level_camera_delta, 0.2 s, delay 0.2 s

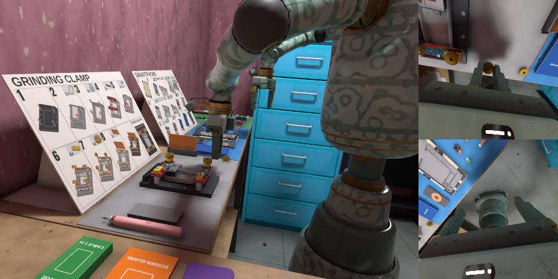R 236 160 1166, 0 100 0, 70 0 71, 110. L 38 252 760, 0 100 0, 24 0 97, 22. Base. Camera 310, 2 27 96, 100 -7 0

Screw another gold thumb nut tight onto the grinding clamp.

R500500500 L483460444500403500490 B500500500
